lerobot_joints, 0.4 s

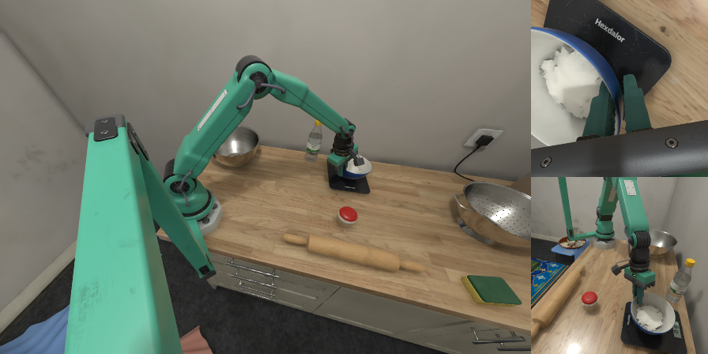R joints 15 39 87 37 73, 573 -154 84, 28 -8 -96, -96 -5 -28, 11. Camera 22 -450 589, 37 61 -71, 86 -52 0
{"j1.pos": 15.1, "j2.pos": 38.5, "j3.pos": 86.9, "j4.pos": 37.4, "j5.pos": 72.9, "grip.pos": 10}

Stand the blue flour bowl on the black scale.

{"j1.pos": 14.9, "j2.pos": 38.7, "j3.pos": 87.1, "j4.pos": 36.2, "j5.pos": 73.1, "grip.pos": 0}
